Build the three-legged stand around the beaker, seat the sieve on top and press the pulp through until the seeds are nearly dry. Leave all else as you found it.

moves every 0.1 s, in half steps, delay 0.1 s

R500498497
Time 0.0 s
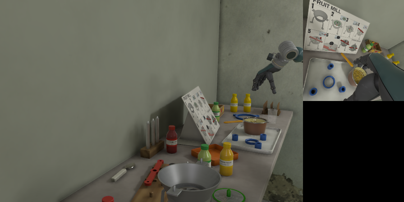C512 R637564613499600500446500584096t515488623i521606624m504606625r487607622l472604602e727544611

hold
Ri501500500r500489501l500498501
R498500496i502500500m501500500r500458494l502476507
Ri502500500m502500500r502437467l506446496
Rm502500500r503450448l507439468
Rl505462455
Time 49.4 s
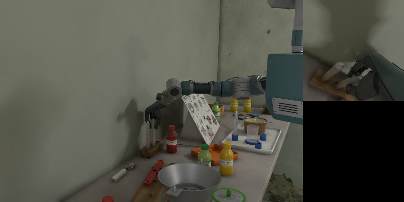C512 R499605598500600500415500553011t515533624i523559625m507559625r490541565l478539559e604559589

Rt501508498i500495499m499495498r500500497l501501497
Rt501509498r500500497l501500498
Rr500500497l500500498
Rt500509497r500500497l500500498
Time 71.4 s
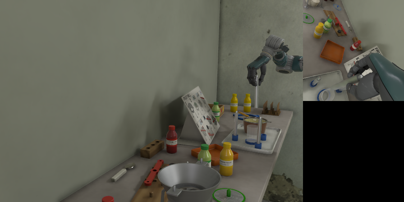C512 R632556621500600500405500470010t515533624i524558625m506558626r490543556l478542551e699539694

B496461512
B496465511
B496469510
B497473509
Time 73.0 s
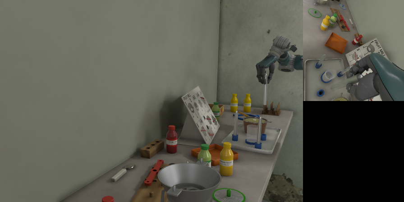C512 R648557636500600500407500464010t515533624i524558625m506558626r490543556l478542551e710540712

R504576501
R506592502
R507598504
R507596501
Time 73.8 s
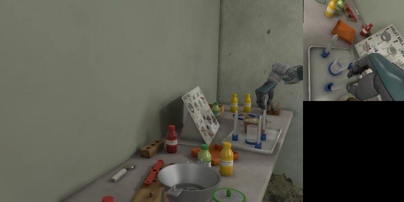C512 R650592638500600500407500464010t516533624i524558625m507558625r490543556l478542551e719560714

hold
hold
hold
R501498496500498500500
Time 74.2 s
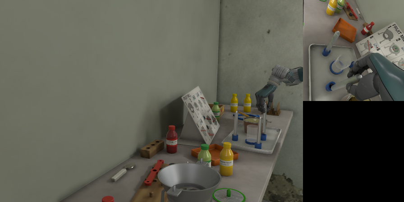C512 R650595638500600500407500464010t516533624i524558625m507558625r490543556l478542551e720562714

hold
R498504493
R494512489e494502495
R495516490e497504497
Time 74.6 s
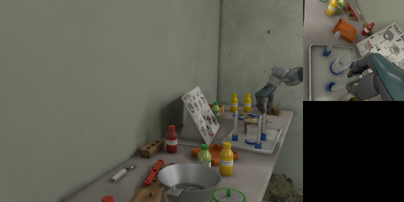C512 R649596638500600500407500464010t516533624i524558625m507558625r490543556l478542551e720562713

R500514494e501506498
R501510496e503504500
hold
hold
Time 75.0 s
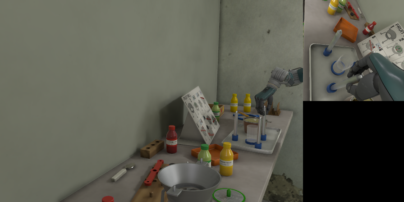C512 R649599637500600500407500464010t516533624i524558625m507558625r490543556l478542551e720563713

hold
R503510497
R504520498
R506532500
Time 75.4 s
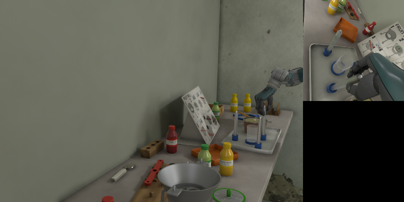C512 R648599637500600500407500464010t516533624i524557625m507557625r490543556l478542551e720563713

R504544498
R504550498
R503552500t502514496m499494497
R503554500
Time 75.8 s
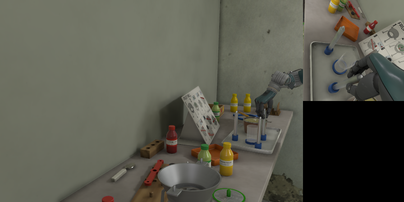C512 R649604637499600500407499464010t515532624i524557625m507557625r490543556l478542551e721566712

R504554501
R506558500
R506558500
R504552498
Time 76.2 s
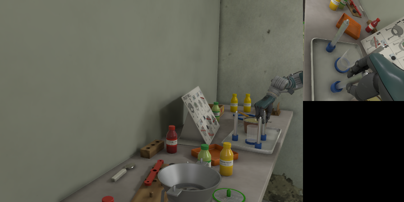C512 R649611637499600500407499463009t515532624i524557625m506556623r490543556l478542551e723570711

R504546498
R504544498
R504542498
R506538500
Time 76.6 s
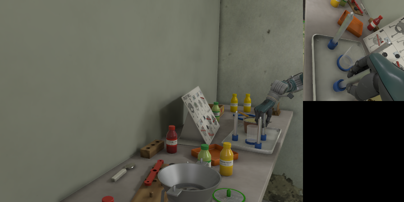C512 R649616637499600500407499463009t515532624i524557625m506555623r490543556l478542551e724572710

hold
hold
R504528501t501508498i499497499m500498500
R504520501t500501500i500499500m500499500
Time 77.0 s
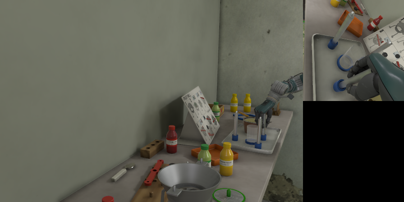C512 R649616637498600500407499463009t515532624i524557625m506555623r490543556l478542551e724572710

R503514500t500499500i500501500m500501500
R504508498t500498500i500502500m500502500
R506504500t500498500i500502500m500503500
R504498498t500498500i500503500m500504500e500492506
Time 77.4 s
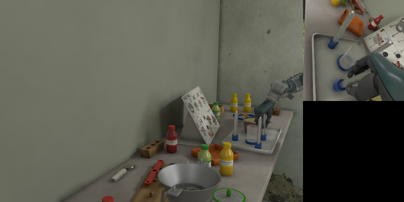C512 R649617637500600500407500463013t515529624i524558625m506557623r490543556l478542551e724572711

R504484498t500492500i500511500m500513501r500499504l500498502
R503464497t500494500i500511500m500514502l501498503
R501438498m500510502r500497504l501498505
R501418496r500499505l500500504
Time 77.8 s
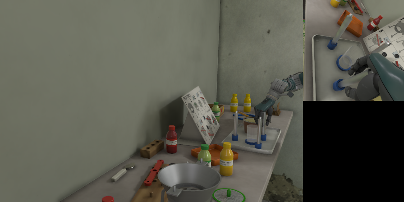C512 R649613637500600500407500464029t515523624i524567625m506568624r490542559l478540553e723570711

R500410497r500499505l500500503
R500412497r500500504
R500430497l500500502
R501452496r500500502e487472502
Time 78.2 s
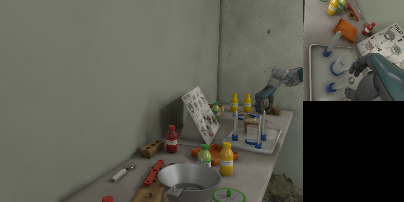C512 R649592637500600500407500464034t515522624i524570625m506572625r490540565l478540557e718560713

R501476496r500500501e493482502
Rl501500501e499494502
R501500498
hold
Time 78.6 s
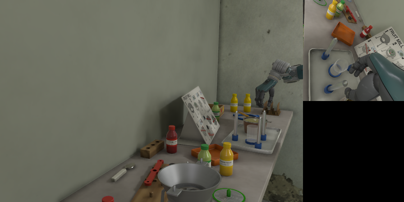C512 R649588637500600500407500464034t515522624i524571625m506572625r490540566l478540559e717558713

hold
hold
R505500515t500494500i500507500m500506500
R511500536t500489500i500512500m500511500
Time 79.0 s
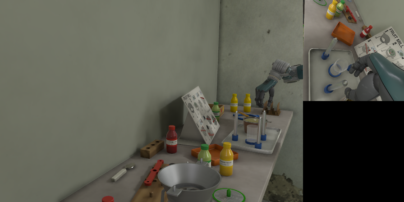C512 R649588637500600500407500464034t515522624i524571625m506572625r490540566l479540559e717558713

R520500562500502500500
R526500580
R530500594
R530500597500502500500
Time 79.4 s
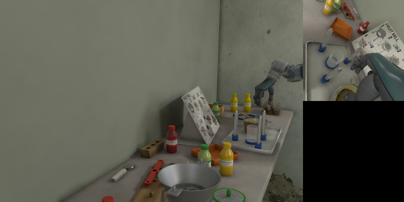C512 R654588653500600500407500464055t514512624i524582625m506582625r490540566l479540559e734556723

R530502600e594478538
R530508600
R529514601500502500500
R530520600
